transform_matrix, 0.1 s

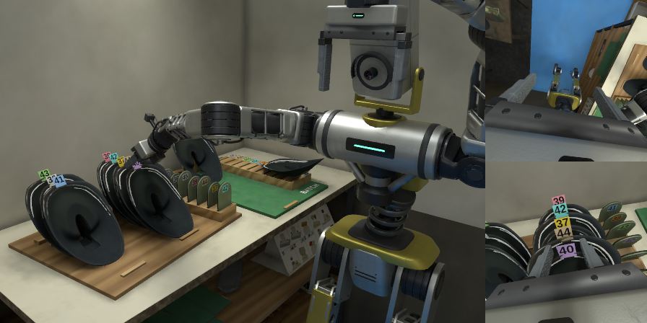R 265 -686 206, 9 -78 -62, -99 -11 0, 52. L 395 84 531, 0 0 -100, 0 -100 0, 110. Base. Camera 1032 366 628, -74 -60 -31, -63 78 1
right matrix: 0.071 -0.994 0.086 0.265 -0.616 -0.112 -0.780 -0.686 0.785 0.002 -0.620 0.206; gripper: 0.052
left matrix: 1.000 0.001 0.000 0.395 0.001 -1.000 -0.001 0.084 0.000 0.001 -1.000 0.531; gripper: 0.110
base: 0.000 0.000 0.000

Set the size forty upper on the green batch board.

right matrix: 0.071 -0.994 0.086 0.265 -0.615 -0.112 -0.781 -0.686 0.785 0.002 -0.619 0.207
left matrix: 1.000 0.001 0.000 0.395 0.001 -1.000 -0.002 0.084 0.000 0.002 -1.000 0.531
